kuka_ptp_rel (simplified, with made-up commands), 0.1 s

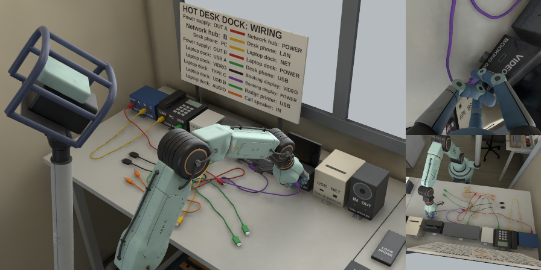R joints 11 16 90 12 37 -20, 617 -86 42, 41 1 -91, 91 2 41, 20, tips 0 29 102, 4 0 144, -12 18 149. Torso joints 41. Base. Camera -501 -759 1179, 59 56 -58, 65 -76 -7

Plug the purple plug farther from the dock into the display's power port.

PTP_REL {A1 0.06, A2 -0.39, A3 0.70, A4 0.15, A5 -0.30, A6 -0.21}
GRIP(5.4)
SET_index({index_x 1.6, index_y 0.8, index_z 0.8})
